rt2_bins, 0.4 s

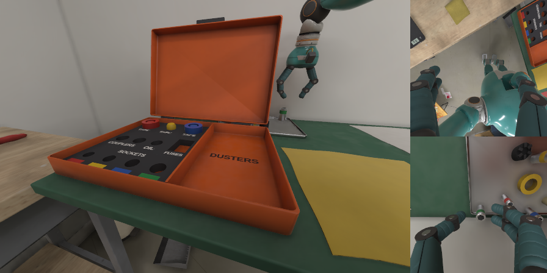R 341 -659 1020, 6 -10 -99, 83 56 -1, 44, tips 0 -31 145, 12 30 146, -12 30 146. L 290 233 1352, 0 0 -100, 0 -100 0, 126, tips 0 75 145, 12 -74 147, -12 -74 147. Base. Head -43 23. Camera 176 -63 1071, 67 -63 -39, -68 -73 0

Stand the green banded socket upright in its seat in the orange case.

0 146 101 113 126 125 119 166 128 128 128 128 128 128 128 128 128 128 128 128 128 128 128 0 128 128 128 128 128 128 128 128 128 128 128 128 128 128
